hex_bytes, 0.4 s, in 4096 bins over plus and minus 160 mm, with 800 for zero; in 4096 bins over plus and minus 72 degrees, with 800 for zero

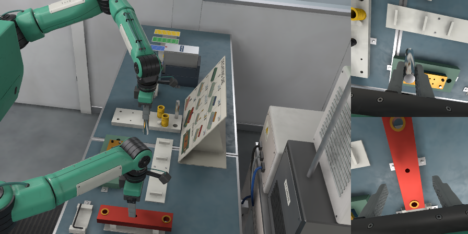R -57 938 718, 0 100 -1, -9 -1 -100, 78. L -43 871 1067, 1 100 1, -8 1 -100, 19. Base. Camera 1070, 5 63 77, 100 -7 0

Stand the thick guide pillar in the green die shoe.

7FF8048018008008004AA57CBDF82E800800800FFF800800800
